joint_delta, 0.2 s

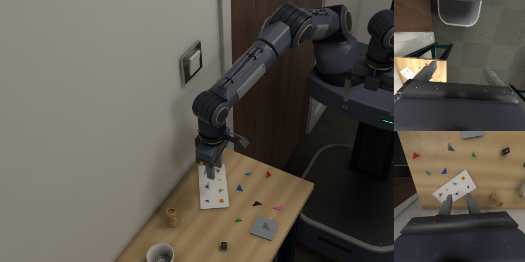R joints -9 62 -37 44 13 76 73, 653 -276 113, 0 0 -100, 100 9 0, 34. L joints -48 22 -13 97 -12 74 40, 376 28 261, 0 0 -100, 0 100 0, 110. Torso joints 496. Camera 1375 203 1133, -57 -42 -71, -53 84 -7

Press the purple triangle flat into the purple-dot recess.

R498497500500499505501500
